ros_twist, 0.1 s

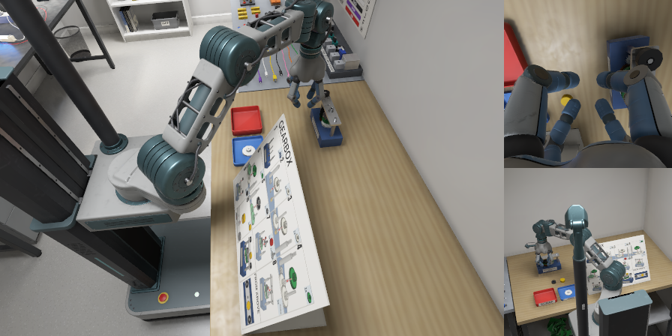R 575 232 980, 0 1 -100, 59 -81 -1, 39, tips 0 -29 157, 29 0 158, 0 29 158, -29 0 157. Base. Camera 372 -467 1553, 1 61 -80, 99 -9 -5

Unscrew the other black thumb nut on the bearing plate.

twist: {linear: {x: 0.146, y: 0.063, z: 0.042}, angular: {x: -0.05, y: -0.02, z: -1.92}}
gripper: {position: 0.038}
thumb: {thumb_x: 0.000, thumb_y: 0.000, thumb_z: 0.000}
index: {index_x: 0.000, index_y: 0.000, index_z: 0.000}
middle: {middle_x: 0.000, middle_y: 0.000, middle_z: 0.000}
ring: {ring_x: 0.000, ring_y: 0.000, ring_z: 0.000}
cmd_vel: {linear: {x: 0.000, y: 0.000}, angular: {z: 0.00}}
